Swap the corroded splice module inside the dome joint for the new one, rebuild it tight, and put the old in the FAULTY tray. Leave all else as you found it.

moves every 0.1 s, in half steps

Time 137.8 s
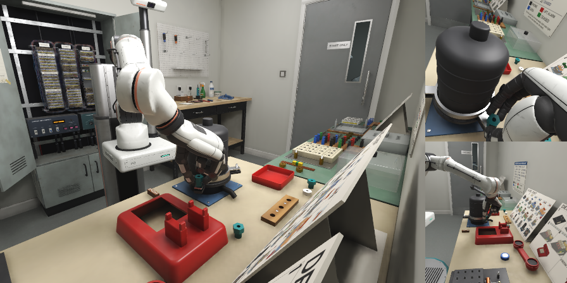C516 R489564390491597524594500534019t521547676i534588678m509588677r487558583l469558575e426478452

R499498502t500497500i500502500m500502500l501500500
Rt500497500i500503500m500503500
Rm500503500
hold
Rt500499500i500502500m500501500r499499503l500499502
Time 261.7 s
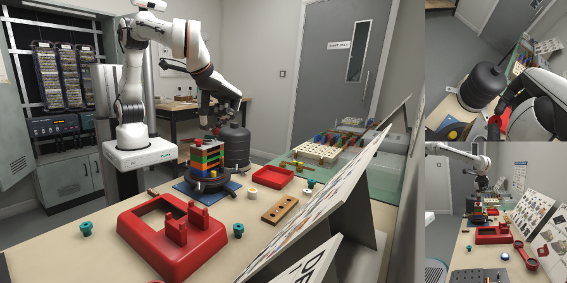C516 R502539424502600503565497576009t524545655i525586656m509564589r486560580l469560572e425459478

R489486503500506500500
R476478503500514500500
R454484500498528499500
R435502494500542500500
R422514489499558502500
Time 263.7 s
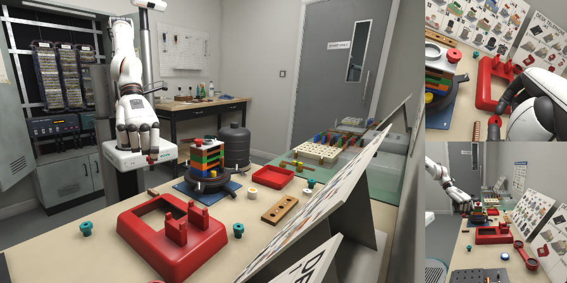C516 R453557404503600502540500408009t524545655i525586656m509564589r486560580l469560572e399448518

R482516479498536504500
R481516476499536502500
R482518474499536502500
R482518474499538502500
R481518472498540504500
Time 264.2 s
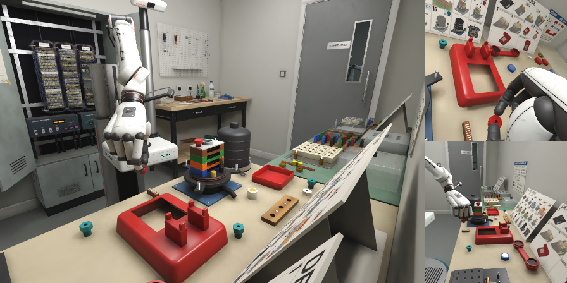C516 R448562398504600501506501400009t524545655i525586656m509564589r486560580l469560572e401448512

R476526464498548504500
R475532457499554502500
R476538453499556502500
R477544451501556503500
R482546458501548503500
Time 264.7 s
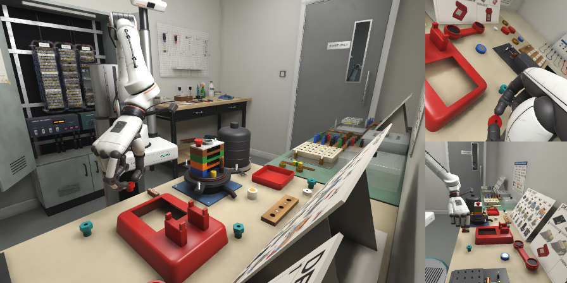C516 R441571386505600500457502410009t524545655i525586656m509564589r486560580l469560572e409450496

R488542468498538504500
R494538478498528504500
R499532488499516502500
R500526496499508502500
R498520499
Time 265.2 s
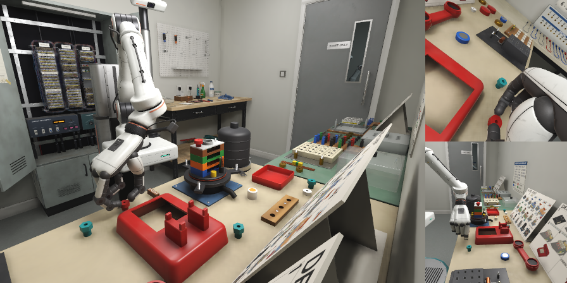C516 R440582381504600500438502422009t524545655i525586656m509564589r486560580l469560572e416454484

R499512502
R499504502
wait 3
R499500502t501511495i502490496
Rt500504499i500497499
Rt500499500i500501500
Rt500498500
Rt500497500i500502500
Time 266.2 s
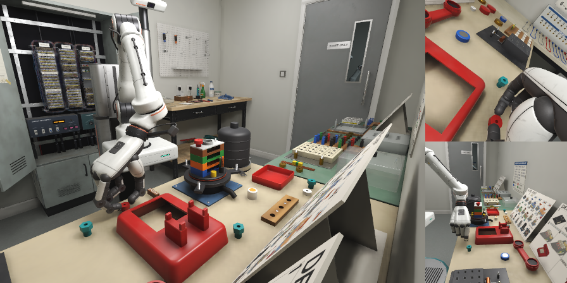C516 R440583381504600499438502422010t524544655i525586656m509564589r486560580l469560572e416455483

R499498502t500497500i499503500
Rt500495500i499507500m500499503r500499502l500499502
Ri499507500m500499508r501496504l500500504
Rt500498500m500499508r500498508l500498505
Rm500500509r500499506l501497508
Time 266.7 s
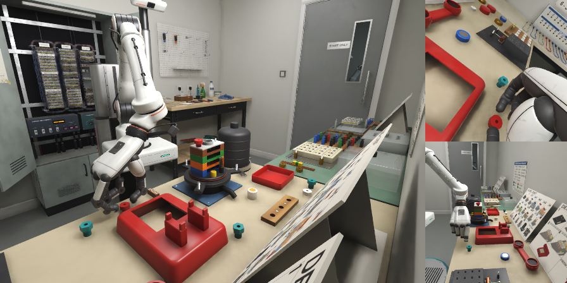C516 R440583381504600499438502422019t524538655i524594656m509563596r486557584l468559576e416455483

Rm500499508r500500504l501498505
Rm500499507r500500503
R497496501r500500503l501500502
R499482502r500500503
R501464503500502500500m500500501r500500503l500500502
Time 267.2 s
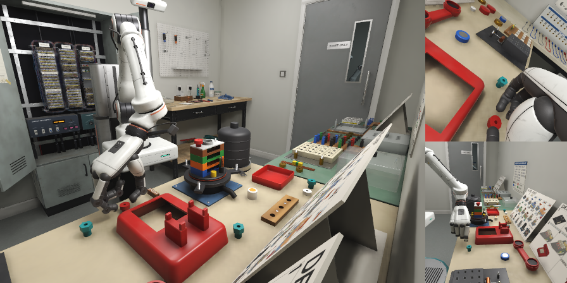C516 R440582381504600499438502422018t524539655i524595656m509562604r486557590l470557582e416454484

R510444507500504500500r500500503l500499502
R520430513499508502500
R536414522499516502500l501499501
R550406529501522503500r500500501
R560404537501526503500
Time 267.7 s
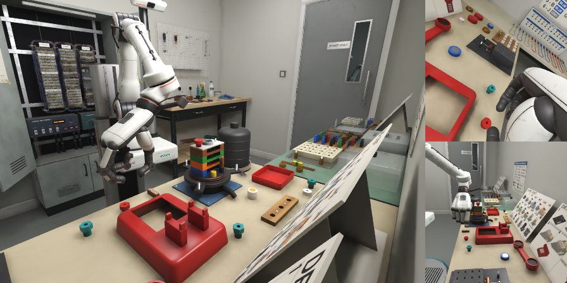C516 R447561385503600497429500430018t524539655i524595656m509562605r486557593l470556585e414452492

R567408541501528503500
R572416544503530504500
R580422546504532505500
R588434552504532505500
R592452557503528504500
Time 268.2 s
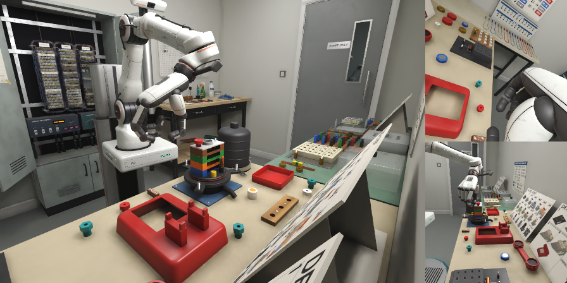C516 R467539397499600497412497453018t524539655i524595656m509562605r486557594l470556585e423454491

R592476557504524502500
R584500550504520502500
R567516541502514501500
R551520532502508501500
R527512517503504499500
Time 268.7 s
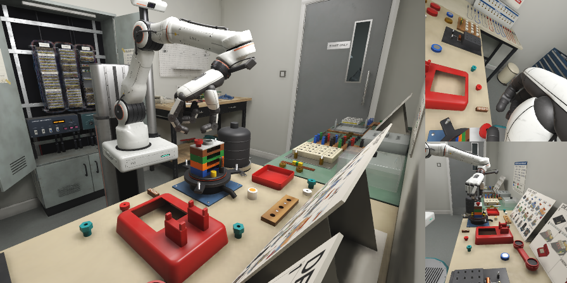C516 R487538410496600498405495468018t524539655i524595656m509562605r486557594l470556585e437460487

hold
hold
hold
hold
hold
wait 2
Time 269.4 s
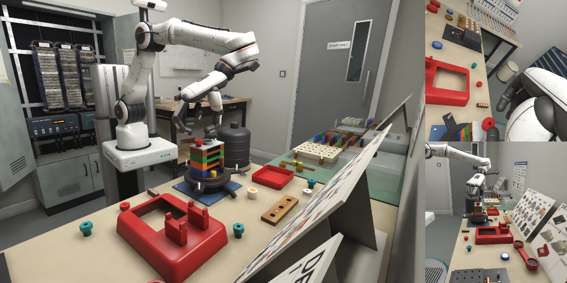C516 R489539410497600499405496468018t524539655i524595656m509562605r486557594l470556585e438461486

hold
R496502500500484500500t500502499i500498499
R496506500500468500500t500504499i501496499m500500498r500500497l500500498
R496510503498464499500t500501500i500499500m499500500r500500499l500500499
R498516504498472499500t500503499i500497499m500500498r500500498l500500498
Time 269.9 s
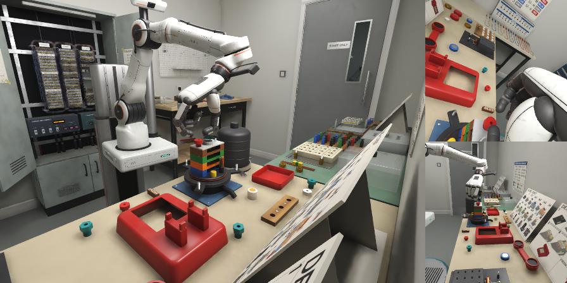C516 R489541410496600498413496452014t524541654i525592656m509562604r486557592l470556583e434458490

R499518502500484500500t500498501i500501501m500500502r500500502l500500501
R498518499t500500501i500498501
R497512501t500503501i500496501
R497506501499500497500t500505500
Ri501495500
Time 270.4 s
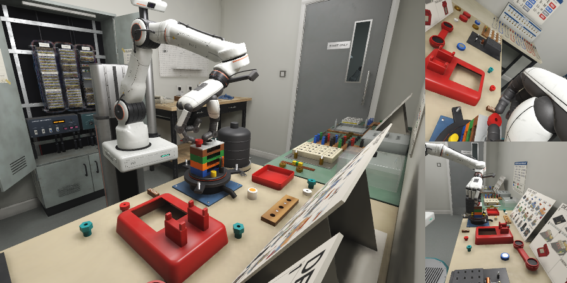C516 R489545410497600498416497445009t524544655i525589657m509562606r486557594l469556584e433457491

R497498501500498500500t500500499i501495500
Rt500498499i500499499
Rt501509496i502491495m500500497r500500498l501500498
R497498501500498500500t502519491i503481489m500499495r500500496l501501496
R497498501500492500500t503524489i505477487r500500496
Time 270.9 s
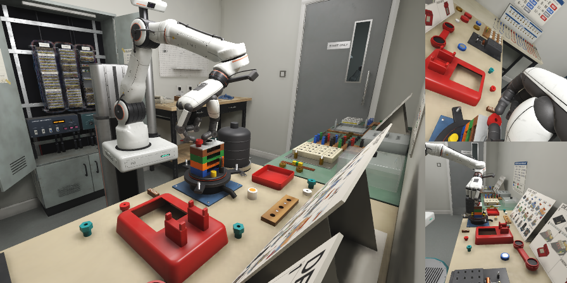C516 R489545410497600498417496444007t525545654i525586656m509561602r486557591l470556582e432457491

R497498501500458500500t503524489m500500495r500500496l501501496
R496500500501422498500t503526488i505475486m500500495r500500496l501501497
R496500500501408498500t503527487r500500496l500501497
R496500498501406498500i505474485m500500496r500501496l500501497
R498502499498412499500m500500496r500501496l500501497
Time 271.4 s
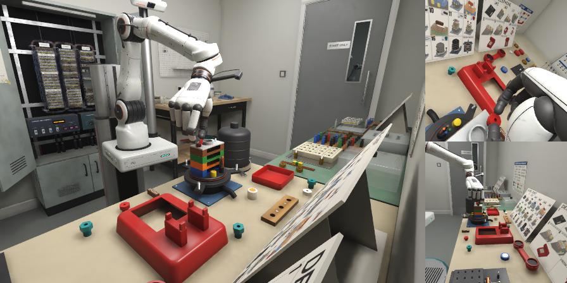C516 R488545410499600497476497403007t524545655i527586656m509561595r486557585l470558577e415450502

R498502499499420497500
R499502502499422497500t504527486m500501496r499501496l500501497
R499502502499436497500
R499504502499452497500
R499504502501462498500i503474485m500502498r500502498l500500499
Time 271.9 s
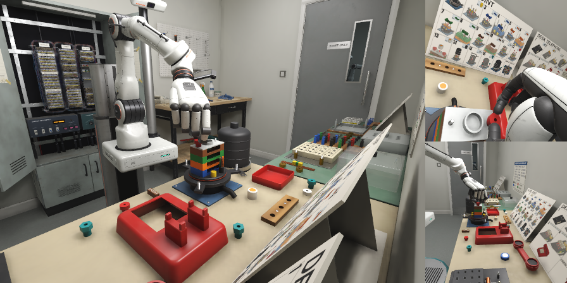C516 R489545409501600496532496405007t524546655i528586657m509562591r486558581l469559573e403448510

R499504502501462498500
R499504502500462500500
R499504502500464500500
R499504502501464498500
R499504502501464498500
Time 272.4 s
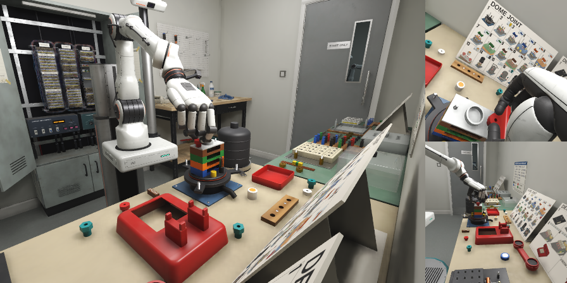C516 R489544409502600497566496425008t525545655i525586657m509564589r486560580l469559573e402448511

R499504502503464499500
R499504502503464499500
R499504502501464498500
R499504502500460500500
R501502503502454501500
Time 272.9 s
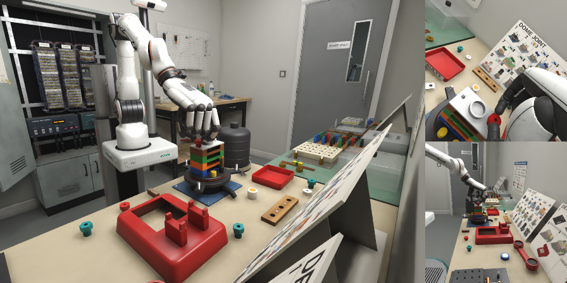C516 R489545409502600497588497453008t525545655i525586657m509564589r486560580l469559573e405449506

R502502501503450499500
R502502501502448496500
R501502503502440496500
R502502501503426499500
R504502502503416499500
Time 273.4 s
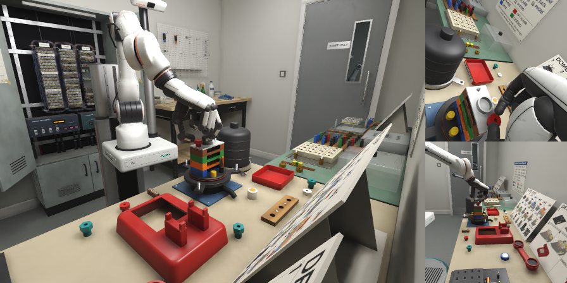C516 R489545409503600499599497510008t525545655i525586657m509564589r486560580l469559573e411451492

R504500502503410499500
R503500504504402500500
R503500504504402500500
R501500503504410502500
R501500503504436502500
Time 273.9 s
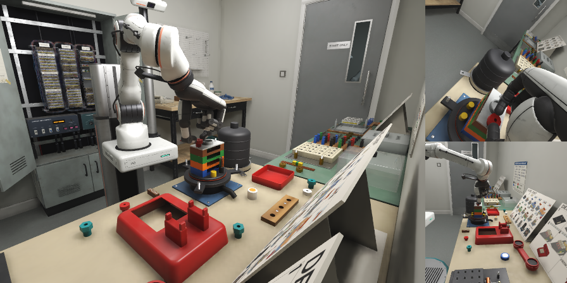C516 R490545410502600501558498581008t526545655i525586657m509564589r486560580l469559573e423463470

R502500501504470502500t502525487i505477487r499501500
Rt500512495i502489495r500501500
R499498502t499500500i500500501r500499500
Rt500499500i500501500r500499500
Rt500498500i500502500
